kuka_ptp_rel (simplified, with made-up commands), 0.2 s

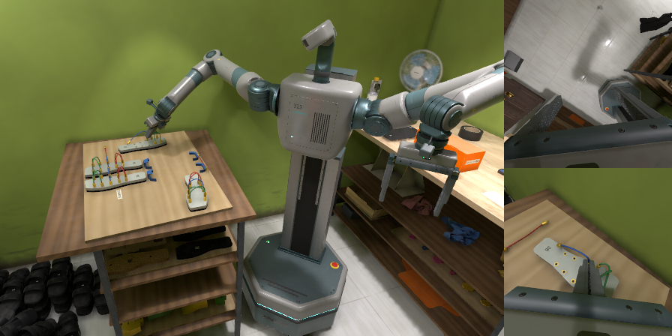R joints 76 128 -108 112 42 -62 104, 85 -871 73, -9 -62 -78, -99 14 1, 2. L joints -21 128 28 117 122 -76 39, 472 381 319, 0 0 -100, 0 -100 0, 128. Torso joints 683. Base. Camera 1315 276 833, -79 -34 -51, -42 91 4

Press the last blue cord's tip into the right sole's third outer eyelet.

R: PTP_REL {A1 -1.05, A2 -0.51, A3 1.35, A4 -2.38, A5 5.27, A6 1.74, A7 -3.79}
R: GRIP(0.1)
L: PTP_REL {A1 -0.04, A2 0.09, A3 0.04, A4 0.01, A5 0.03, A6 0.03, A7 0.05}
